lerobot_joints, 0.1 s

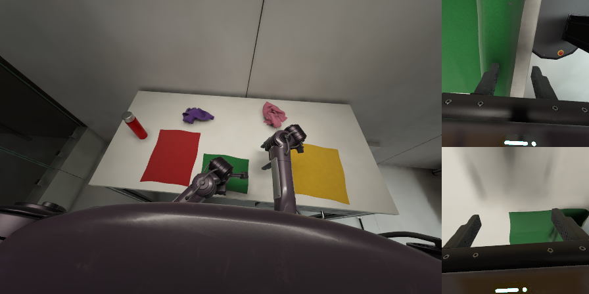R joints 10 -9 2 87 56 -101 -145, 470 -177 964, 0 31 -95, -100 1 0, 110. L joints -10 9 -41 109 3 -95 -51, 309 21 955, 0 0 -100, -100 -1 0, 50. Torso joints 946. Base. Head 5 60. Camera 120 6 1640, 50 4 -87, 9 -100 0
{"right_j1.pos": 9.8, "right_j2.pos": -9.2, "right_j3.pos": 1.7, "right_j4.pos": 86.7, "right_j5.pos": 55.8, "right_j6.pos": -100.7, "right_j7.pos": -145.2, "right_grip.pos": 100, "left_j1.pos": -9.9, "left_j2.pos": 8.9, "left_j3.pos": -40.8, "left_j4.pos": 108.8, "left_j5.pos": 2.8, "left_j6.pos": -95.2, "left_j7.pos": -50.8, "left_grip.pos": 45, "t1.pos": 945.8, "forward.pos": 0.0, "left.pos": 0.0, "turn_left.pos": 0.0, "pan.pos": 5.0, "tilt.pos": 60.0}

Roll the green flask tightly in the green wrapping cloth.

{"right_j1.pos": 9.8, "right_j2.pos": -9.2, "right_j3.pos": 1.6, "right_j4.pos": 86.7, "right_j5.pos": 55.8, "right_j6.pos": -100.6, "right_j7.pos": -145.1, "right_grip.pos": 100, "left_j1.pos": -9.8, "left_j2.pos": 8.8, "left_j3.pos": -40.7, "left_j4.pos": 108.6, "left_j5.pos": 2.7, "left_j6.pos": -95.3, "left_j7.pos": -50.9, "left_grip.pos": 43, "t1.pos": 945.8, "forward.pos": 0.0, "left.pos": 0.0, "turn_left.pos": 0.0, "pan.pos": 5.1, "tilt.pos": 59.9}
